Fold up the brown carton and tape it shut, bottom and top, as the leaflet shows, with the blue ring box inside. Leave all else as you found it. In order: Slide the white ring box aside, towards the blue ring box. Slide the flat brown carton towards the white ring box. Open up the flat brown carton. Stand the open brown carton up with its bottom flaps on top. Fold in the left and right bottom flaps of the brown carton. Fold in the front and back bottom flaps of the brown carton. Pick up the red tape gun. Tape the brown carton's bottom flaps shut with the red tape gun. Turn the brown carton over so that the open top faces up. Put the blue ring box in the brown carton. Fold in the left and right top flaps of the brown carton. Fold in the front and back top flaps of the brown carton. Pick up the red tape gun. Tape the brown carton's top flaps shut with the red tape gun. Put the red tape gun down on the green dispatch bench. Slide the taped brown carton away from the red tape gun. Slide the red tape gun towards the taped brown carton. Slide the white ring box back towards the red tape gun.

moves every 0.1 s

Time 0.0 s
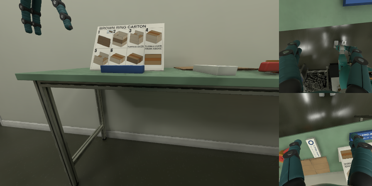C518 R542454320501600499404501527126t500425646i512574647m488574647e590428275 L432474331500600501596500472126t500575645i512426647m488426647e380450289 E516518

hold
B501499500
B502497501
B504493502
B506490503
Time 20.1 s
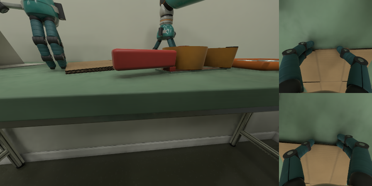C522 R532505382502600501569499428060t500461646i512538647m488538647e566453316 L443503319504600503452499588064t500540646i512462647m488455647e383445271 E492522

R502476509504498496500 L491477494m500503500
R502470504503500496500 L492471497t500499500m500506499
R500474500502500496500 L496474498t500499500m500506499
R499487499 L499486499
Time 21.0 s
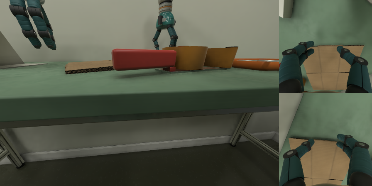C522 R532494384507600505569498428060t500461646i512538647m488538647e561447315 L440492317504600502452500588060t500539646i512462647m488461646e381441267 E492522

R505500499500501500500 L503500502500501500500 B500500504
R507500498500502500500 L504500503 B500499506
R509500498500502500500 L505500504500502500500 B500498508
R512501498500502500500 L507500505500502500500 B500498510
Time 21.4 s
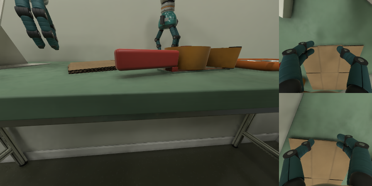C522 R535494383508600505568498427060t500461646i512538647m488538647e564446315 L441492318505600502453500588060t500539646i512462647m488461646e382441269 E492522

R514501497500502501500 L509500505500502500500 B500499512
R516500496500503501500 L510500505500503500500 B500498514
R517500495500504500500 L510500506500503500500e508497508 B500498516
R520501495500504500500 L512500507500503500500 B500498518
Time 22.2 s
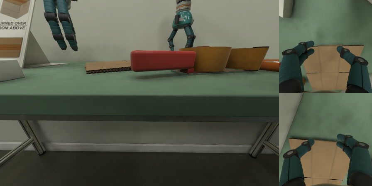C522 R552494379507600504560499420060t500461646i512538647m488538647e582446311 L452492324505600502462500593060t500539646i512462647m488461646e390442278 E492522

R524501491500505500500 L516500507501505500500 B500497522
R525500491500505500500 L516500507501504500500 B500497523
R525500490500505500500 L517500507500505500500 B499497523
R525500490499505500500 L517500507500505500500 B499497524
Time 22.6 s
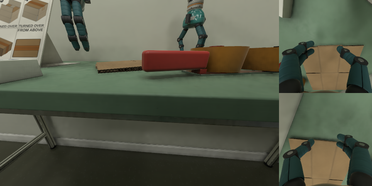C522 R563494375508600504554499416060t500461646i512538647m488538647e592446307 L459492327505600501470500595060t500539646i512462647m488461646e397442282 E492522

R524500489499504500500 L517500506500505500500 B500496524
R523500489500504500500 L517500506500504500500 B500496523
R523501490500505500500e519497487 L517500506500504500500 B500497522
R523500489500505500500e518497487 L517500505500505499500 B500497522
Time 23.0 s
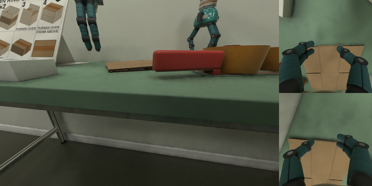C522 R573494370508600503548499412060t500461646i512538647m488538647e601446302 L467492330504600501476500597060t500539646i512462647m488461646e403442287 E492522

R521499489500504500500e517498487 L515500505500504499500 B500497521
R520500490500504500500e515498488 L515500505500504500500 B500497520
R518501490499504500500 L514500504500504500500 B500498518
R516500490499503500500 L512500503501503500500 B500498517
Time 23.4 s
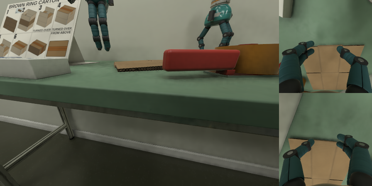C522 R582494365508600502542499409060t500461646i512538647m488538647e608445296 L474492332505600500483501598060t500539646i512462647m488461646e409443290 E492522

R514500491500503500500 L511500502501503500500e511496504 B500498515
R513500492 L511500502500503500500 B500498514
R513501493500502500500 L509500502500502500500 B500498512
R509500495500502500500 L507500502500502500500 B500498510
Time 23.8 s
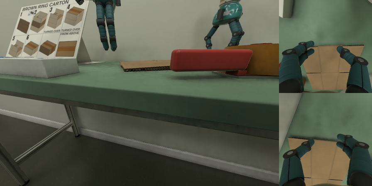C522 R588494362509600502539499408060t500461646i512538647m488538647e612445292 L478492333505600501487500599060t500539646i512462647m488461646e413442292 E492522

R507500496500502500500 L505500502 B500499507
R505500497 L504500501 B500500505
R503500498 L502500500500501500500 B500500503
R501500499 L501500500
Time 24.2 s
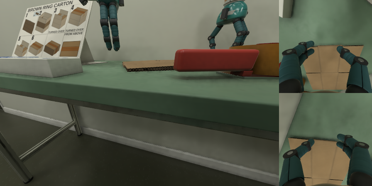C522 R590494360509600502537499407060t500461646i512538647m488538647e614445291 L480492333505600501488500599060t500539646i512462647m488461646e415442292 E492522

hold
hold
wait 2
R500501500 L500501500
Re500497500 Le500498500
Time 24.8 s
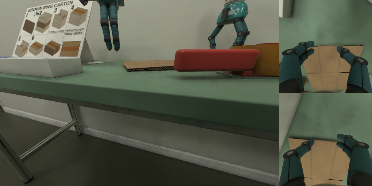C522 R591494360509600502537499407060t500461646i512538647m488538647e614445291 L480492333505600501489500599060t500539646i512462647m488461646e415442292 E492522

R500501500e500494499 L500501500e499495500
Re500491499 Le500493499
Re500490499 Le500493499
R500501500e500488499 L500502500e500492499
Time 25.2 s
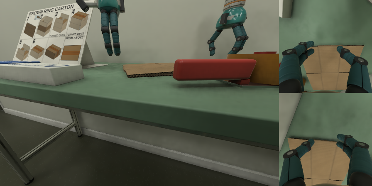C522 R591499360509600502537499407060t500461646i512538647m488538647e614446290 L480497333505600501489500599060t500539646i512462647m488461646e415444292 E492522

Re499485500 Le500489499
Re499485499 Le500487498
R500502500e498487500 Le502490497
Re498488500 Le502491498
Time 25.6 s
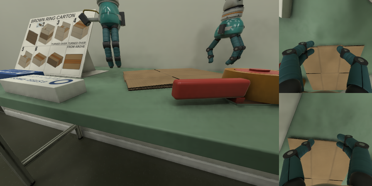C522 R591506359509600502537499407060t500461646i512538647m488538647e614447289 L480504332505600501489500599060t500539646i512462647m488461646e415446290 E492522

Re498487500 Le502489497
R500501500e497486500 Le503488496
Re495483500 Le504486495
R501501500e494483500 Le505486494
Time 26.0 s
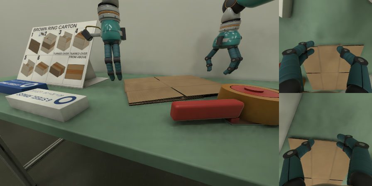C522 R591518358508600502537499407060t500461646i512538647m488538647e612452287 L481516331505600501489500599060t500539646i512462647m488461646e417452287 E492522

R500500500e493484499 L499501499e506487494
R500499500e494487499 L500499500e505488494
R500499500e496492499 L500500500e504493496
Re497496499 Le502496497
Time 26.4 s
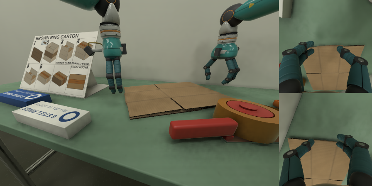C522 R591527356508600502537498407060t500461646i512538647m488538647e610456286 L481525330505600500488500599060t500539646i512462647m488461646e420457283 E492522

R500497501 L500497500
hold
hold
R500498500
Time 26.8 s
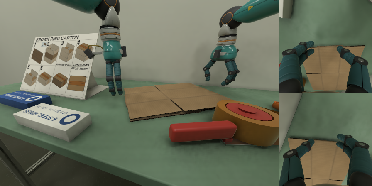C522 R591528356508600502537498407060t500461646i512538647m488538647e610456285 L481526329505600500489500599060t500539646i512462647m488461646e420457283 E492522

hold
hold
R504510498499503504500 L498511506500502500500
R508520496499505508500 L496523510500504500500
